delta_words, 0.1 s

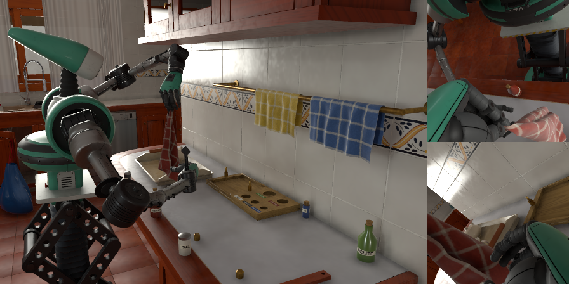R -146 428 1348, -69 14 71, 72 5 69, 26, tips 15 27 124, 21 67 125, 4 68 125, -13 67 122, -28 70 109. L -173 197 1424, 10 97 23, 40 -25 88, 0, tips 14 -49 122, 22 -52 126, 5 -51 127, -12 -47 122, -28 -49 109. Base. Camera 591, 0 23 97, 100 1 0

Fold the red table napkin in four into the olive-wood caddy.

R left 12 down 3 away 13 ccw 2 close 2t500503500i500499500m500500500r500500500l500498500 L right 0 open 1t506468480i497525488m500513492r500499500l500499500 B500500500
